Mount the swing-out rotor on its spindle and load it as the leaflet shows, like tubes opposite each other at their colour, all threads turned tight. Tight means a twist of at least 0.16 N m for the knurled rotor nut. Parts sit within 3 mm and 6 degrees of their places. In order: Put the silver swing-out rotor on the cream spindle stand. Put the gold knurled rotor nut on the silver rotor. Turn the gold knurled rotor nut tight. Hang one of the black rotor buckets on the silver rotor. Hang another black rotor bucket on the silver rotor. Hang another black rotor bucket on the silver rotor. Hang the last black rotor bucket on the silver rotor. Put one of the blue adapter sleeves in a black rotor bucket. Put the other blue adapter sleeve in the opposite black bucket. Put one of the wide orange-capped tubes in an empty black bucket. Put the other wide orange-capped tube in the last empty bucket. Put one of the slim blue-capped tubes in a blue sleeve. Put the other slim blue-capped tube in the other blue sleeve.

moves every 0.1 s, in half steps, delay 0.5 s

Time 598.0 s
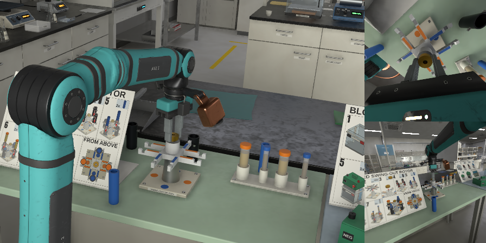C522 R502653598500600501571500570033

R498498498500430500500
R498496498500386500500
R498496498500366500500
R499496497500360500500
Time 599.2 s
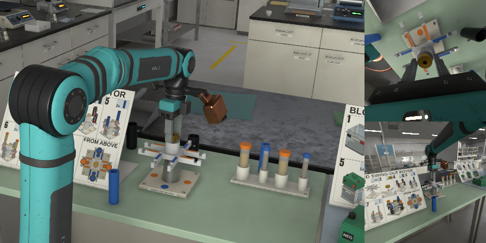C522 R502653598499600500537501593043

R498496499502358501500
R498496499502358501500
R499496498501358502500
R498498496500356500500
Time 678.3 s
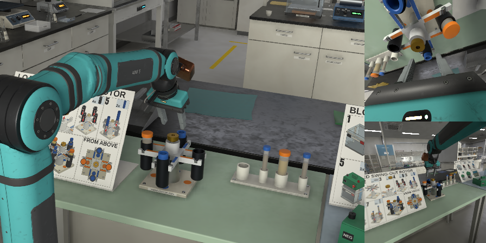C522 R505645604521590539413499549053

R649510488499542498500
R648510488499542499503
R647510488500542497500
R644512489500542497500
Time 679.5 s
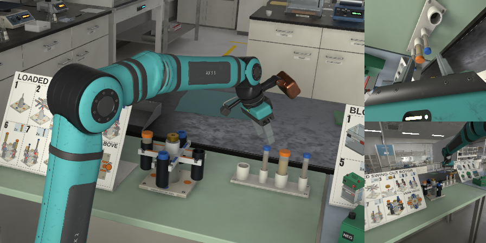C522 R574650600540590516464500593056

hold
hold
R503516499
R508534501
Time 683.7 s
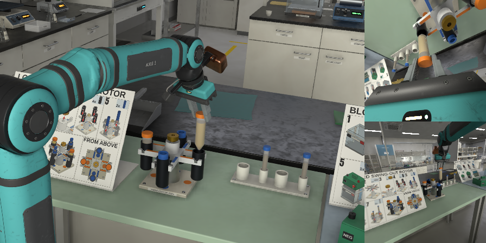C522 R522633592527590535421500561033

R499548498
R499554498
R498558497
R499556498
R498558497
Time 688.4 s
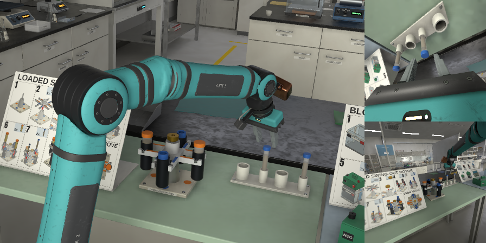C522 R574656603528590535422500563044

hold
hold
R499498498
hold
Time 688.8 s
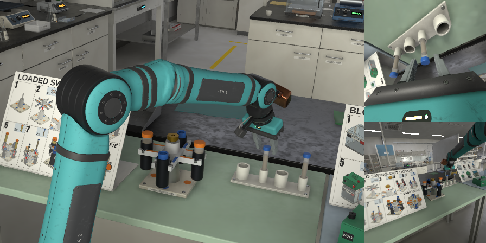C522 R574661604528590535422500563044

R499498498500500500494
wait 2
R499474498
R498450497
R495426496
R488418491
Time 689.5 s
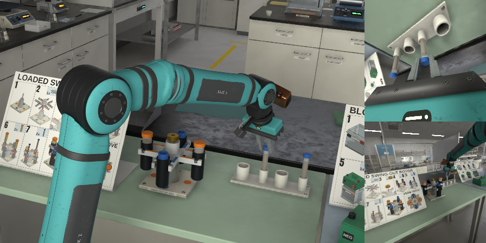C522 R574661605527590535422500562021

R464418475500498500500
R434426453500496500500
R406434433500494500500
R389444422500494500500
R380452419500494500500
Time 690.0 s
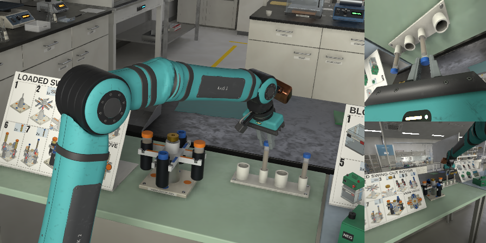C522 R574656604527590534422500563021

R375456421500494500500
R371456428500494500500
R365456437498492501500
R362456449
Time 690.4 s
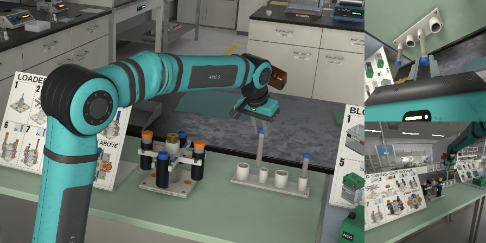C522 R566645599527590535421500561021

R358458461498492501500
R356458473501494502500
R352458482501492502500
R353462487
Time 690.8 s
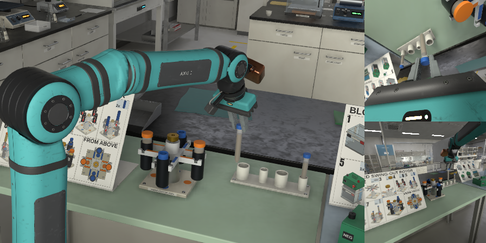C522 R548638587526589536419500559021

R359468492501494502500
R378482495501494502500
R402496497
R436504498500496500500
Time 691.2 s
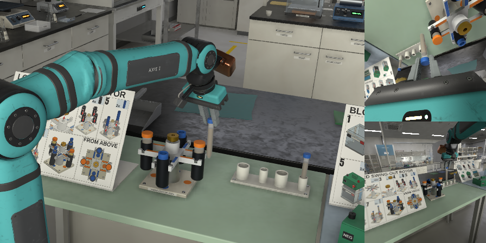C522 R529632581525590536417501556021

hold
hold
hold
hold
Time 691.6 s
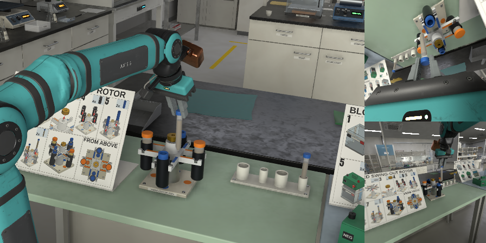C522 R507627579524590537415501553021

hold
R501508497501500502500
R501522497502500504500
R501538497
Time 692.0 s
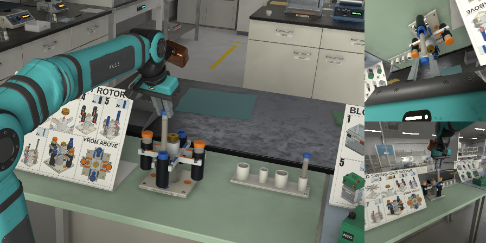C522 R496627579523590537414501552021

R498552496
R498558496
R498564496
R499564498
R499566498
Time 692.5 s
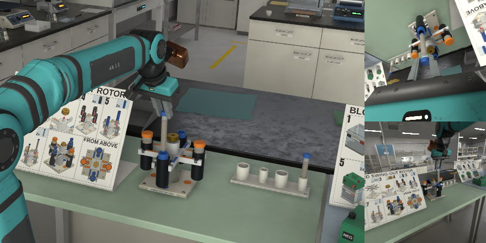C522 R496628579522590538414500552021

R499564498
R499560498
R499550498
R499538498
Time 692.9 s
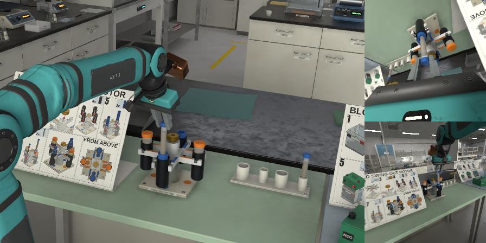C522 R496637579522590538414499552021

hold
R498510496
hold
hold
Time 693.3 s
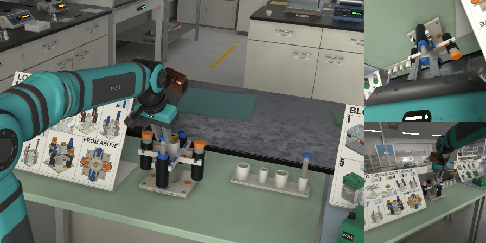C522 R496648579522590538414499552021

hold
R499498498500500500517
hold
hold
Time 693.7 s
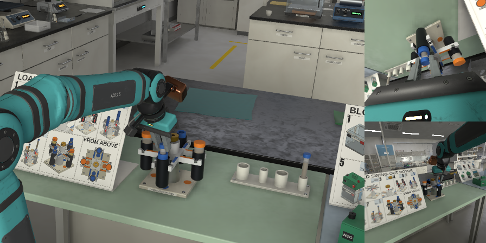C522 R496653579522590538414499552021

hold
hold
R501496497
R501494497
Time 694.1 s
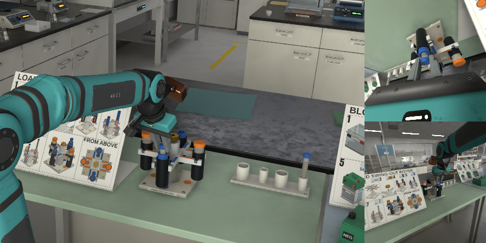C522 R496653579522590538414499552031

R502480499
R504462500500500500503
R528454510502502499500
R564458522502506499500
R599472538500508500500
R621484547500510500500
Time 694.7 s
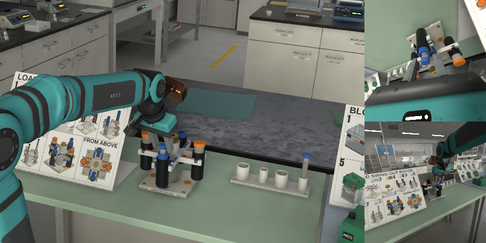C522 R496653579522590538414499552038

R632494549500510500500
R638498550501510497500
R641502547501510497503
R642504542501510497500
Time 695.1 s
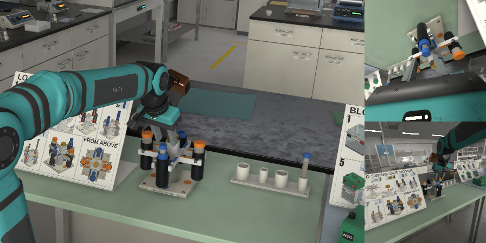C522 R500647580522590538415499552041

R643504536501510497500
R645504529501510497500
R647504521501510497500
R649504514501512497500
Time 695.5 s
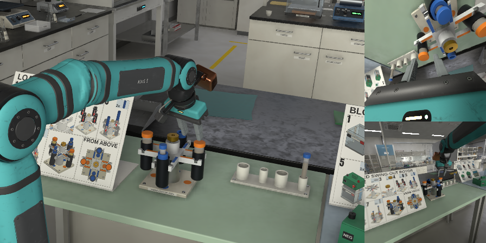C522 R519645588524590537418498557041

R648504508501512497500
R647504499501510497500
R647504493501510497500
R644506487501510497500
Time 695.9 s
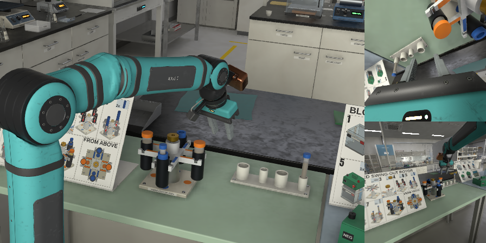C522 R542646595526590536421499561044

R641508485500510500500
R636510487500510500500
R622516485502510499500
R601522489500508497500
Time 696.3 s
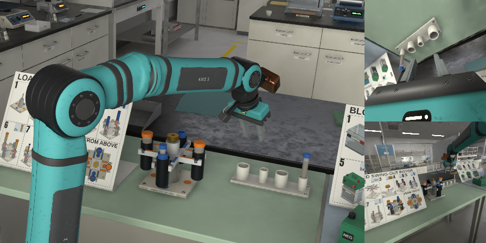C522 R565647597529589534424499566044

R568520491
R538514494
hold
hold
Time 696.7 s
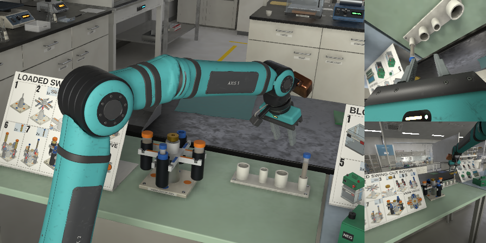C522 R587649595530590533428499569044

hold
R499498498
R504514502
R506530505500502500500
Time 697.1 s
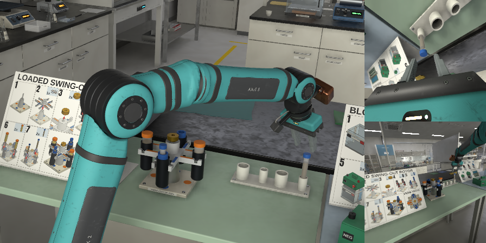C522 R601653594532589532430499572044

R508544507
R506546508
R502532503
R501518502
hold
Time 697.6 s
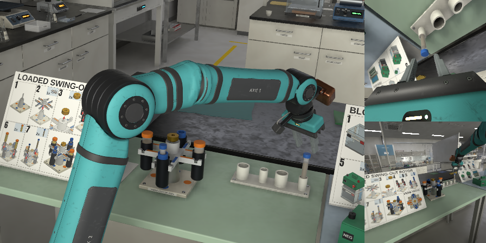C522 R602653594532589532430500572044

R499500498500500497472
hold
hold
R498496497500500500500
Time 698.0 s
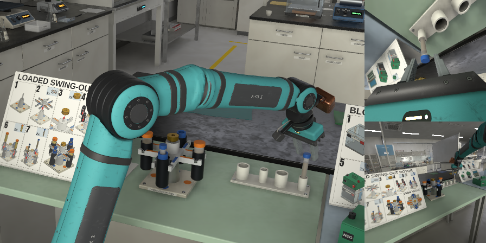C522 R603660595532589531431500572044

hold
R499496498500500500494
hold
hold
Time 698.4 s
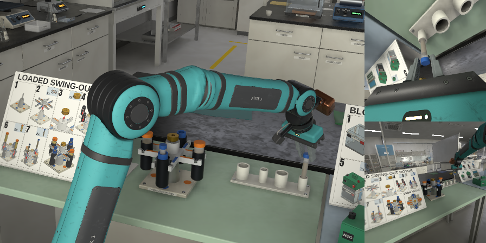C522 R603661595533589531431500572027

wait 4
R496472498
R496448498
R494426499
R487418500500498500500
R456422509500496500500
R420428518500492500500
